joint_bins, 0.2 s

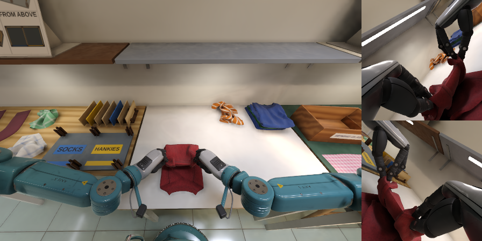R joints 58 53 -100 140 -26 -58 83, 381 -70 876, 42 29 -86, 71 49 51, 0, tips 16 37 125, 22 52 126, 5 51 125. L joints 72 49 -115 139 -28 -63 94, 382 66 877, 42 -29 -86, -71 49 -51, 0, tips 16 -38 125, 22 -51 126, 4 -50 125. Torso joints 283. Base. Head 0 46. Camera 158 0 1339, 70 0 -72, 0 -100 0

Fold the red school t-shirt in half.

113 130 124 123 101 135 138 0 128 128 128 128 128 128 128 128 128 118 127 119 123 104 129 135 0 128 128 128 128 128 128 128 128 128 128 128 128 128 128 128
